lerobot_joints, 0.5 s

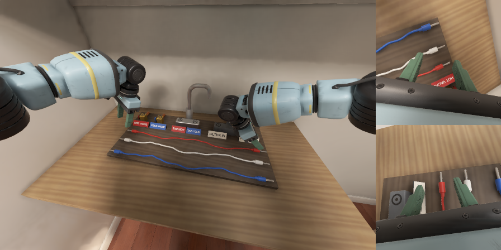R joints 132 26 -126 88 89 -103 -25, 527 -312 85, -12 -68 -72, -99 16 1, 58. L joints 131 18 -113 60 97 -101 -9, 616 243 150, -10 38 -92, 74 65 19, 58. Torso joints 416. Base. Head -3 41. Camera 193 -4 481, 75 -4 -66, -5 -100 0
{"right_j1.pos": 131.8, "right_j2.pos": 25.7, "right_j3.pos": -126.2, "right_j4.pos": 88.1, "right_j5.pos": 88.8, "right_j6.pos": -102.6, "right_j7.pos": -24.9, "right_grip.pos": 53, "left_j1.pos": 130.8, "left_j2.pos": 17.9, "left_j3.pos": -112.9, "left_j4.pos": 60.1, "left_j5.pos": 97.3, "left_j6.pos": -100.6, "left_j7.pos": -9.2, "left_grip.pos": 53, "t1.pos": 416.3, "forward.pos": 0.0, "left.pos": 0.0, "turn_left.pos": 0.0, "pan.pos": -2.9, "tilt.pos": 41.4}

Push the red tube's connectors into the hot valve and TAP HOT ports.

{"right_j1.pos": 131.3, "right_j2.pos": 25.2, "right_j3.pos": -126.4, "right_j4.pos": 87.7, "right_j5.pos": 88.6, "right_j6.pos": -102.7, "right_j7.pos": -24.6, "right_grip.pos": 40, "left_j1.pos": 126.5, "left_j2.pos": 10.7, "left_j3.pos": -116.2, "left_j4.pos": 51.2, "left_j5.pos": 89.6, "left_j6.pos": -99.3, "left_j7.pos": -30.1, "left_grip.pos": 40, "t1.pos": 416.3, "forward.pos": -0.2, "left.pos": 0.1, "turn_left.pos": 0.0, "pan.pos": -2.9, "tilt.pos": 41.3}
